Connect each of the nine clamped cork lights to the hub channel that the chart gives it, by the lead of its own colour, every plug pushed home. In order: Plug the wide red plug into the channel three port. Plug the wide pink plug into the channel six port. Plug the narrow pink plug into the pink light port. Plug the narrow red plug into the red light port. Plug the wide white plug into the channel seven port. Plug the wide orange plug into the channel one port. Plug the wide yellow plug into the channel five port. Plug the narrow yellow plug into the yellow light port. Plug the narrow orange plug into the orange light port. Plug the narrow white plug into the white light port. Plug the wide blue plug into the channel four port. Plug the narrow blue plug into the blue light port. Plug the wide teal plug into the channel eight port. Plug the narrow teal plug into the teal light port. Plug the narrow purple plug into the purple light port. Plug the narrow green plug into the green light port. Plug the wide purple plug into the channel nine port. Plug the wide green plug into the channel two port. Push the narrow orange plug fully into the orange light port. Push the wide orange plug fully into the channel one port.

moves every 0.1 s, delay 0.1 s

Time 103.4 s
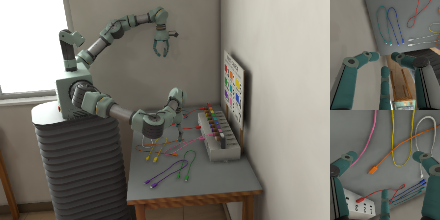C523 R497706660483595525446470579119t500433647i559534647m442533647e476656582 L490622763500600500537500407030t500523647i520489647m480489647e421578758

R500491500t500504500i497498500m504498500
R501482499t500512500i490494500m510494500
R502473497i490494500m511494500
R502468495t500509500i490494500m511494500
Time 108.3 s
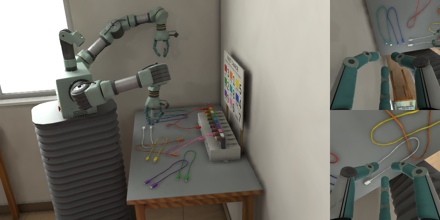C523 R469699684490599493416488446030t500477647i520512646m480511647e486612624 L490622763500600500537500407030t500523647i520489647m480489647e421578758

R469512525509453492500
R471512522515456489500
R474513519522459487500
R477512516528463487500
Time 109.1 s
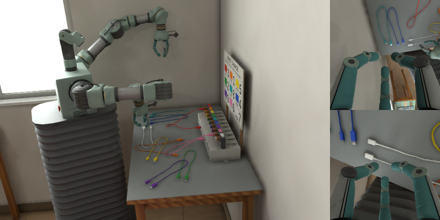C523 R455707697505592540485540410030t500477647i520512646m480511647e488637616 L490622763500600500537500407030t500523647i520489647m480489647e421578758

R492512506537482497500
R494512504532487498500
R496510502525492499500
R497508501518495499500
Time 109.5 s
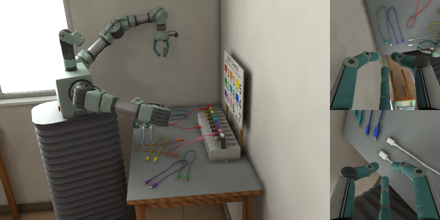C523 R452711700498570572501572430030t500477647i520512646m480511647e481657596 L490622763500600500537500407030t500523647i520489647m480489647e421578758

R498505501511497499500
R498502501506499500500
hold
R499500500
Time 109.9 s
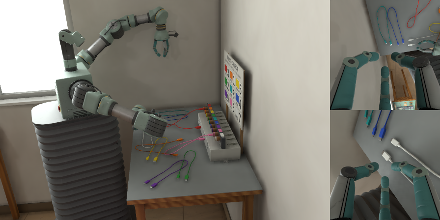C523 R452712700497565576503576435030t500477647i520512646m480511647e478662591 L490622763500600500537500407030t500523647i520489647m480489647e421578758

R499499500
hold
R500500502
R503504515500501500500
R506510529500502499500
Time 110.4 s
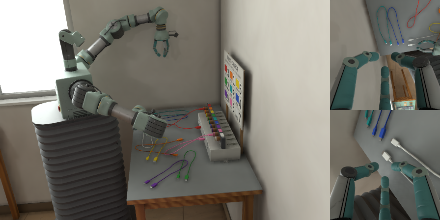C523 R452712701497564576502577436030t500477647i520512646m480511647e478662591 L490622763500600500537500407030t500523647i520489647m480489647e421578758

R505515534
R503518530
R500518519500501500500
R499516509t500504500i497498500m504498500
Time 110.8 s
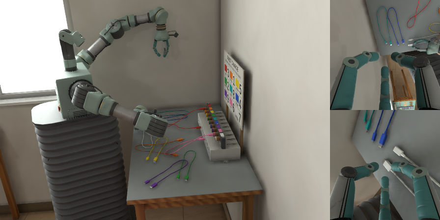C523 R454718711499564576502576436030t500477647i520512646m480511647e478667601 L490622763500600500537500407030t500523647i520489647m480489647e421578758

R498511503t500505500i496498500m505497500
R498506500t500505500i496498500
Rt500505500i496499500m505499500
Rt500505500i496500501m505500501
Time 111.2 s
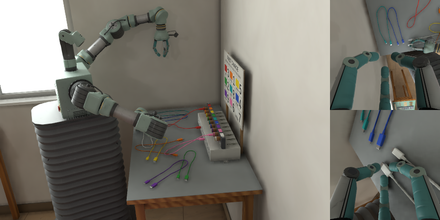C523 R454720711499564577501577436019t500482647i517507646m484506646e478669602 L490622763500600500537500407030t500523647i520489647m480489647e421578758

Rt500505500i496501501
Rt500505500i500503501m500503500
Rt500505500
Rt500505500i501504500
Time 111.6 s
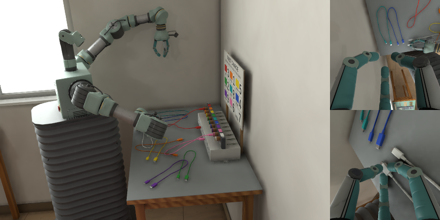C523 R454720711499564577501577436013t500488647i515505646m486505647e478669602 L490622763500600500537500407030t500523647i520489647m480489647e421578758

Rt500505500
Rt500505500
Rt500502499i497502500m503502500
Rt500504497i492499497m508499497
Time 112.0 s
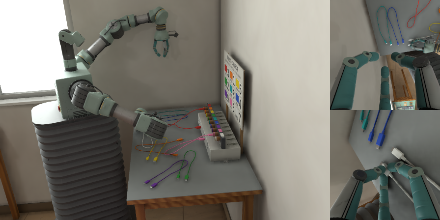C523 R454720712499564577501577436009t500494647i515505646m486505646e478669602 L490622763500600500537500407030t500523647i520489647m480489647e421578758

Rt500508494i486495493m514495493
R499500500t500510493i483494491m516494491
R499495500t500508495i484495492
R499488499t500506496
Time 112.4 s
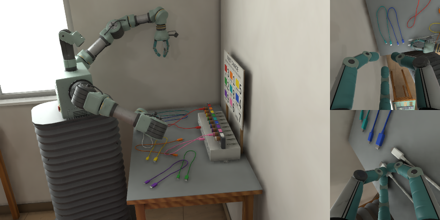C523 R454721712499564577501577436004t500498643i514504645m487504645e478669602 L490622763500600500537500407030t500523647i520489647m480489647e421578758

R499479499t500505497m516495492
R499474499
R499478500t500504498i484495492
hold
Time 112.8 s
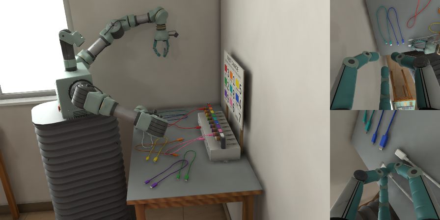C523 R454715711499564577501577436004t500498643i514504645m487504645e480665602 L490622763500600500537500407030t500523647i520489647m480489647e421578758

hold
Rm517495491
Ri484496492
hold
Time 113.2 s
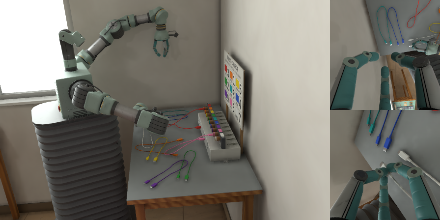C523 R454713711499564577501577436004t500498643i514504645m487504645e480664602 L490622763500600500537500407030t500523647i520489647m480489647e421578758

R499497499t500504498
R503490496496502500500i483496492e504490503
R509482491490506500500
R517472483482513500500
R523466474475519501500t500503498i483496491m517496491
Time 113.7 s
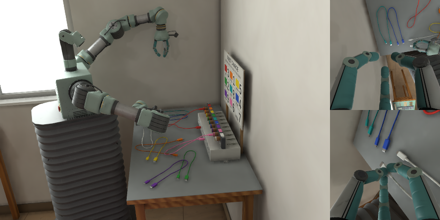C523 R457709709502570571497571430004t500498643i514504645m487504645e482658603 L490622763500600500537500407030t500523647i520489647m480489647e421578758

R529464466471525503500
R533465459470529505500
R537466454473532507500
R540468449476534508500
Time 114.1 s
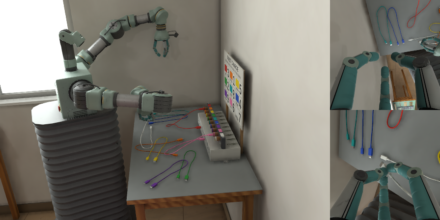C523 R467699697515588545472547416004t500498643i514504645m487504645e487635608 L490622763500600500537500407030t500523647i520489647m480489647e421578758

R542471446482536508500m518496490
R544475445487536507500
R545478444493537504500t500503499
R545481443498537501500i482496491
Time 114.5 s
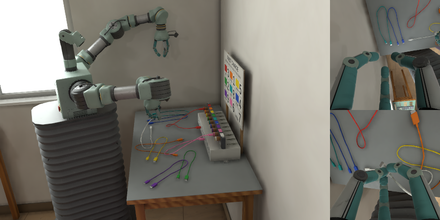C523 R481691679520595523438531427004t500498643i514504645m487504645e485619600 L490622763500600500537500407030t500523647i520489647m480489647e421578758

R545485442504537495500
R545488442507537489500
R544493444510536482500
R543497446511535476500
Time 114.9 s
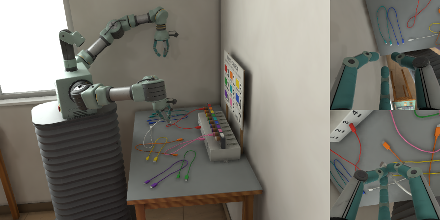C523 R496688661536592517418540459004t500498644i514504645m487504645e479618583 L490622763500600500537500407030t500523647i520489647m480489647e421578758

R540503452510532472500t500502498
R537509457509529469500m519497490
R535517466507524469500t500502499i482496490
R534526473505518471500
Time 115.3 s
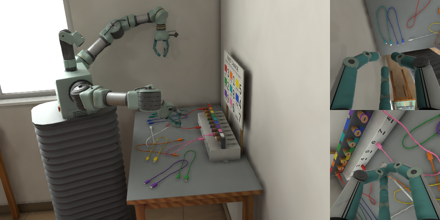C523 R510690646567574508427567490004t500498643i514504645m487504645e475626574 L490622763500600500537500407030t500523647i520489647m480489647e421578758

R536537484503511479500
R537547493t500502499
R536549498
R532545501
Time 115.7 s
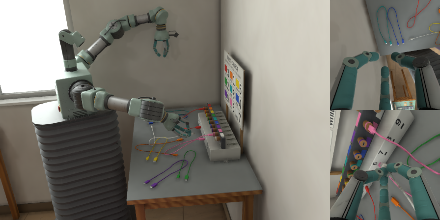C523 R522703642579561502439579499004t500498644i514504645m487504645e477638576 L490622763500600500537500407030t500523647i520489647m480489647e421578758

R525535501500500499500t500501499i482497490e505516513
R518526502e505510512
R510515501t500507496i484494492m516494492
hold
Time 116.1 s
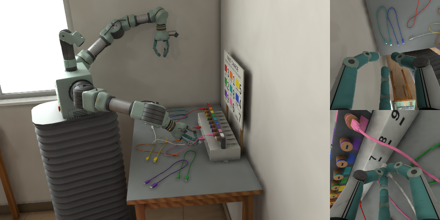C523 R529713642580560502440580499004t500498643i514504645m487504645e478642580 L490622763500600500537500407030t500523647i520489647m480489647e421578758

hold
hold
hold
Rt500505497
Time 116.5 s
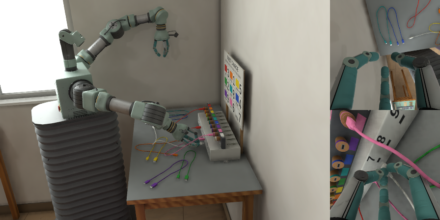C523 R529713642580560502440580499003t500499643i514504645m487504645e478642580 L490622763500600500537500407030t500523647i520489647m480489647e421578758

hold
hold
R503497501501500501500
R507497501501499501500
R508497501
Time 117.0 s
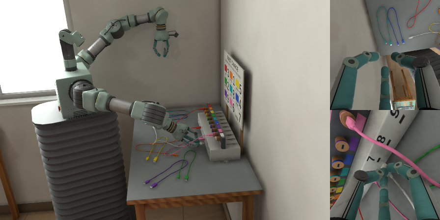C523 R530713642580561503439580499003t500499643i514504645m487504645e478642580 L490622763500600500537500407030t500523647i520489647m480489647e421578758

R507498501
R505498501
R505498501
R505498501
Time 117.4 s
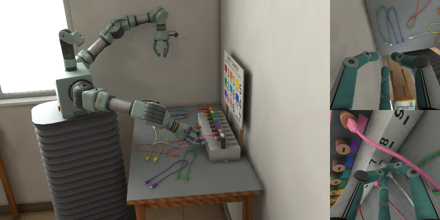C523 R533713642579561504439579499003t500499643i514504645m487504645e478641580 L490622763500600500537500407030t500523647i520489647m480489647e421578758

R505498500
R504498500500500500500
hold
hold
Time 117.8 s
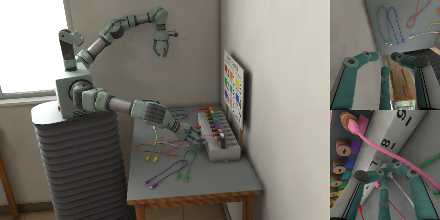C523 R533713642579561504439579499003t500499643i514504645m487504645e478641580 L490622763500600500537500407030t500523647i520489647m480489647e421578758

hold
R504498501t500506496i483493490m517493490
R507498501i482493490m518493489
R509498501
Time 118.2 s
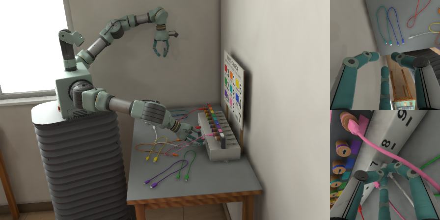C523 R534713642579562504438579499002t500500642i513505645m487504645e478641580 L490622763500600500537500407030t500523647i520489647m480489647e421578758

R510498501
R510498500
Rt500505497m517494491
R501500500
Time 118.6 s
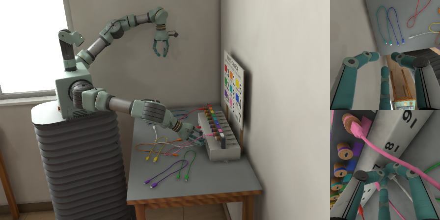C523 R536713642579562504438579499002t500501641i512503644m488503644e478640581 L490622763500600500537500407030t500523647i520489647m480489647e421578758

R498500500
R495500500
R493500500
R494499500
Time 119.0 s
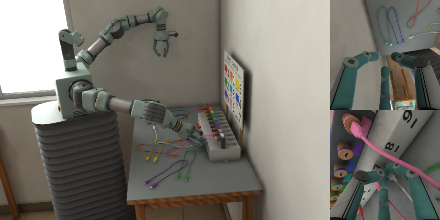C523 R536713642579561504439579499001t500501642i512502644m488502645e478641580 L490622763500600500537500407030t500523647i520489647m480489647e421578758

Rt500502499i487496493m513496493
Rt500496501i492499496m508499496
Rt500485504i501504500m499504500
Rt500482503i508508502m492509502
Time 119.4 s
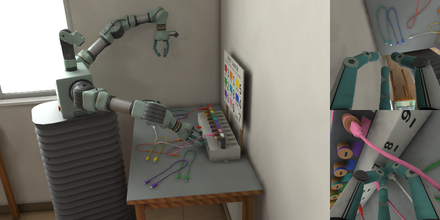C523 R535713642579561504439579499002t500497642i512502644m488502645e478641580 L490622763500600500537500407030t500523647i520489647m480489647e421578758

Rt500483503m491509502
Rt500488502i507509502m492509502
R500499500i503505501m496504501
Rt500496501i501502500m499502500
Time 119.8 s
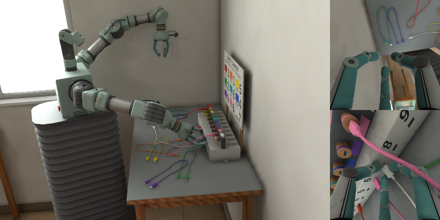C523 R535713642579561504439579499028t500481645i520511646m480512647e478641580 L490622763500600500537500407030t500523647i520489647m480489647e421578758

Rt500496501
Rt500495502m501500500
Rt500494502
hold
Rt500493502
hold
Rt500492503
R500497501t500492503
R496498500t500491503
R491499500t500491503
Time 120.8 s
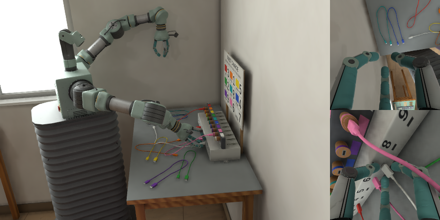C523 R534714642579562504438579499029t500479646i520511646m480512647e478641580 L490622763500600500537500407030t500523647i520489647m480489647e421578758

R487501500499501499500
R485502500t500501501i497499500m503498500
R487501501t500515499i491495500m510494500
R492500500t500516498i491495500
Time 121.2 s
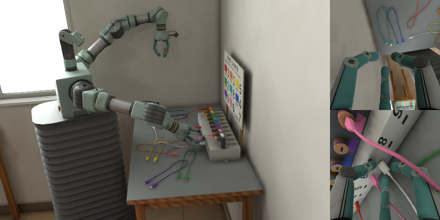C523 R531714642579561503439579499026t500477648i517510646m483510647e478643580 L490622763500600500537500407030t500523647i520489647m480489647e421578758

Rt500505498i498499499m503498499
Rt500508496i491495496m509495495
Rt500501500i499499500m502499500
Rt500508498i493495497m508495497
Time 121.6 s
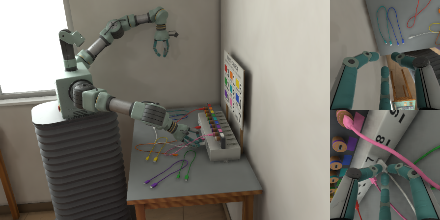C523 R530714642579561503439579499006t500489645i510506644m491505645e478643580 L490622763500600500537500407030t500523647i520489647m480489647e421578758

Rt500510496i489493494m512493493
Rt500513493i484491490m516490489
Rt500509495i487493492m514493491
R500498500t500503499i493497497m508496496
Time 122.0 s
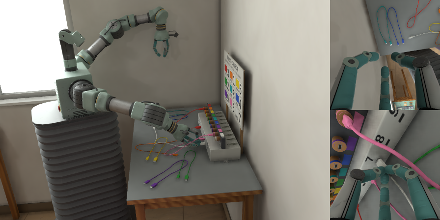C523 R530715642579561503439579499000t500494644i508503644m493503644e478643580 L490622763500600500537500407030t500523647i520489647m480489647e421578758

R505497500500500502500t500499500i497500499m504499498
R510496501500499504500
R513496501t500501500
R515496501t500501500
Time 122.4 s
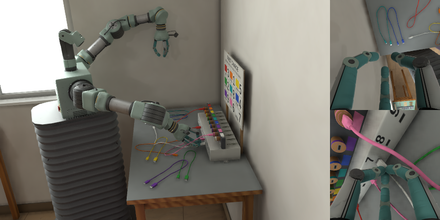C523 R531715642577564503436577498004t500493644i510507645m492506645e478641580 L490622763500600500537500407030t500523647i520489647m480489647e421578758

R513496501
Rm506495497
R505497500
R501497500
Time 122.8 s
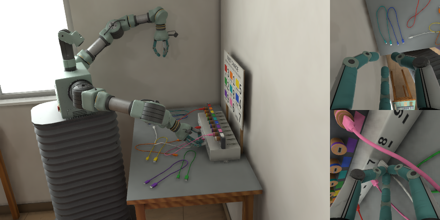C523 R532714642576565503435576498005t500493644i510509646m492508646e478641580 L490622763500600500537500407030t500523647i520489647m480489647e421578758

R499497500
R498498500m505494497
R498498500t500496501i498497499m501497499
Rt500489502i504502500m494502500
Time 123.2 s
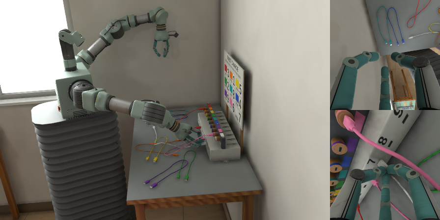C523 R532714642577564503436577498004t500493644i510506645m492506645e478641580 L490622763500600500537500407030t500523647i520489647m480489647e421578758

Rt500485502i509505501m489505501
Ri510505501m488506501
Rt500493501m492504501
hold
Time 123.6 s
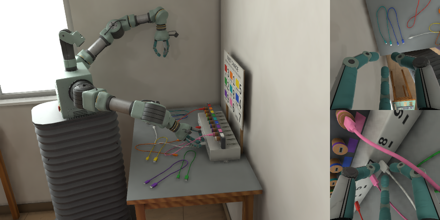C523 R532714642577564503436577498028t500478646i519511646m481511646e478641580 L490622763500600500537500407030t500523647i520489647m480489647e421578758

Ri501501500
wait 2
R499497500e502495503 L498498500
R499491500e503490504 L498493500e504497498
R499483501e502482504 L497485500e504489498
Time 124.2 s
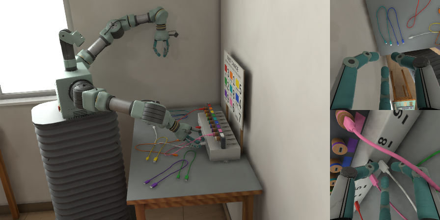C523 R532714642577564503436577498030t500477647i520512646m480512646e478640580 L490622763500600500537500407030t500523647i520489647m480489647e421578758

R498475501e502476503 L497475500e504481497
R498467500e501470502 L497467500e505476495
R498463500e501468501 L497464500e506474494
R499465500e501469501 L498466501e506474495
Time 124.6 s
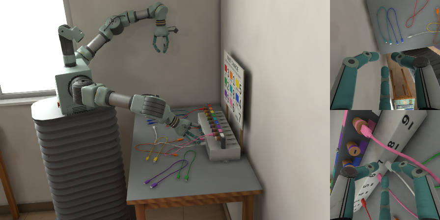C523 R532705642577564503436577498030t500477647i520512646m480512646e478631580 L490613763500600500537500407030t500523647i520489647m480489647e421570757

R499467500e501470502 L498468501e505474497
R499468501e501470503 L498469500e505474498
R499468501e501470503 L497469500e504473498
R499468501e501470503 L497469500e504474498
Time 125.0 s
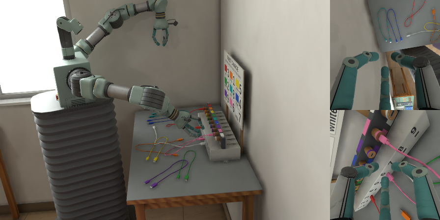C523 R532695642577564503436577498030t500477647i520512646m480512646e478622580 L490603763500600500537500407030t500523647i520489647m480489647e421561757

R498469500e501471503 L497470500e504474499
R498470500e501471503 L497472500e504474500
R498475500e502474504 L497477500e502475503
R499483500 L497484501e503483502
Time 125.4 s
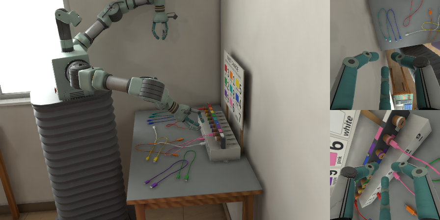C523 R532686642577564503436577498030t500477647i520512646m480512646e478612580 L490594763500600500537500407030t500523647i520489647m480489647e421551757

R499491501
hold
hold
hold
